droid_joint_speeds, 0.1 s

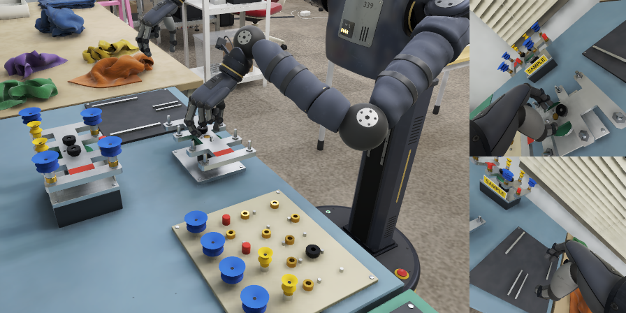R joints 120 73 -118 112 -107 59 -135, 537 -348 186, 0 0 -100, 100 1 0, 59, tips 15 10 125, 24 83 126, 6 84 126, -10 40 66, -21 39 60. L joints 56 12 -60 100 23 -99 62, 557 -7 91, 0 0 -100, -100 -1 0, 36, tips 15 -21 124, 24 -72 126, 7 -72 125, -9 -41 66, -21 -39 59. Torso joints 652. Base. Camera 934 791 547, -42 -74 -52, -87 49 1

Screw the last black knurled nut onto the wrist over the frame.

[0.00, -0.02, 0.00, 0.01, -0.01, 0.01, 0.02, 0.39, 0.000, 0.000, 0.000, 0.000, 0.000, 0.000, 0.000, 0.000, 0.000, 0.000, 0.000, 0.000, 0.000, 0.000, 0.000, -0.04, 0.32, 0.21, 0.34, 0.08, -0.22, 0.03, 0.62, 0.000, 0.000, 0.000, 0.000, 0.000, 0.000, 0.000, 0.000, 0.000, 0.000, 0.000, 0.000, 0.000, 0.000, 0.000, 0.000, 0.000, 0.000, 0.00]
